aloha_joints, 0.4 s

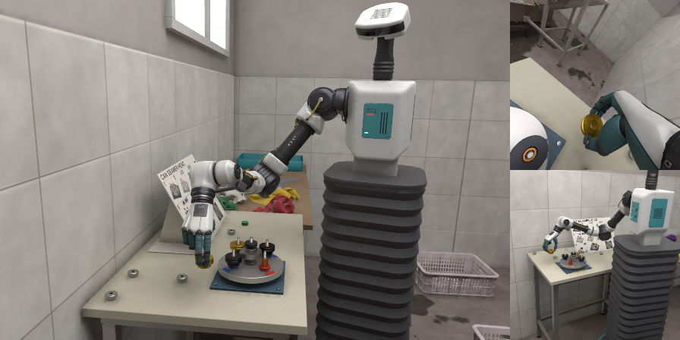R joints 16 33 96 44 -74 -17, 509 -373 957, 1 0 -100, 93 35 1, 40, tips 15 18 124, 23 73 125, 6 74 125, -10 42 56, -22 41 51. Torso joints 450. Base. Camera 1334 80 1379, -91 -35 -20, -37 93 2
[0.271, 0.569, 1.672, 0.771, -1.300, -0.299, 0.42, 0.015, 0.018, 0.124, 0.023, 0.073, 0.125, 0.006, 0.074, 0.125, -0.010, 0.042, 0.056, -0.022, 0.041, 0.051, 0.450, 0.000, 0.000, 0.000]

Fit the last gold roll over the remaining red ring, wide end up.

[0.042, 0.466, 2.111, 0.503, -1.440, 0.049, 0.26, 0.015, 0.030, 0.122, 0.023, 0.068, 0.125, 0.006, 0.067, 0.123, -0.010, 0.043, 0.056, -0.022, 0.042, 0.051, 0.451, 0.000, 0.000, 0.001]
